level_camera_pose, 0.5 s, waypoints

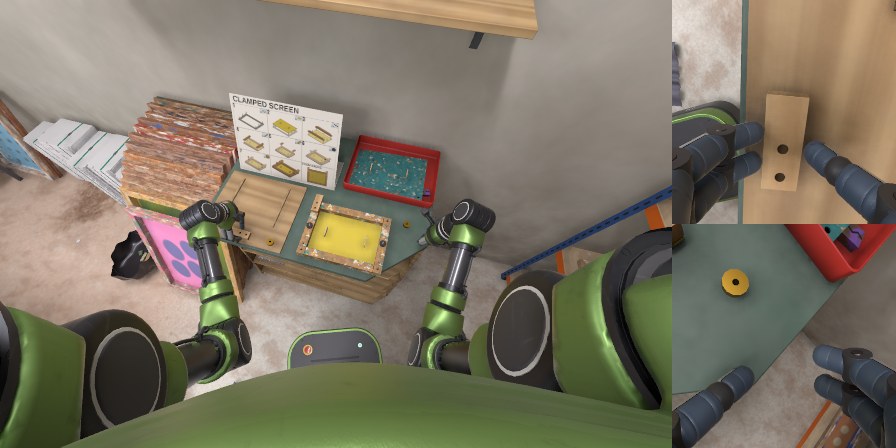R 326 775 386, 17 86 48, 76 -42 50, 40, tips 0 -29 145, 12 28 146, -12 28 147. L -352 825 410, 0 100 0, 28 0 96, 28, tips 0 23 146, 12 -22 147, -12 -22 147. Base. Head -5 62. Camera 859, 0 88 47, 100 0 0
R581694347517586548576458550040t500500500i500500500m500500500 L412706352500600500528500596028t500500500i500500500m500500500 B500500500 E500500

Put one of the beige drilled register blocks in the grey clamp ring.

R581694346519580557532441574040t500501500 L412707352500600500528500596008t500476490i500518494m500518494
